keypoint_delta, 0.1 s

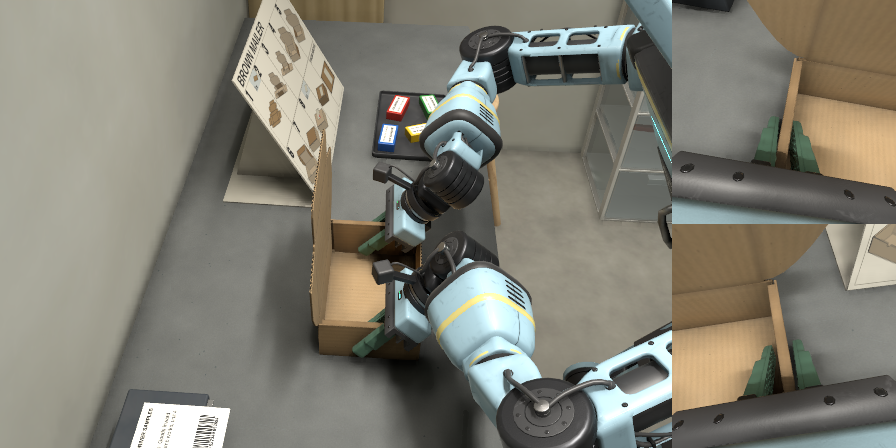R 58 875 931, -61 77 15, 6 -15 99, 23. L 45 870 705, -65 76 -4, 7 11 99, 15. Base. Camera 901, 0 67 74, 100 -1 0

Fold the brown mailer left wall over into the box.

R501510500498498501498497501 L496523504500501490501501499 B500500500
